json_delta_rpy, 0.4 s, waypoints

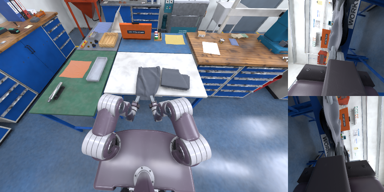R 534 -44 816, 96 27 -4, 4 0 100, 8. L 525 85 815, 97 -25 -4, -4 0 -100, 7. Base. Camera 13 4 1629, 55 3 -84, 5 -100 0

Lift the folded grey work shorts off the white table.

{"right": {"position": {"x": -3.2, "y": -10.6, "z": 0.2}, "grip": 0.06}, "left": {"position": {"x": -3.0, "y": -10.4, "z": 0.3}, "grip": 0.04}, "base": {"forward": 3.1, "left": 8.0, "turn_left": 0.0}}
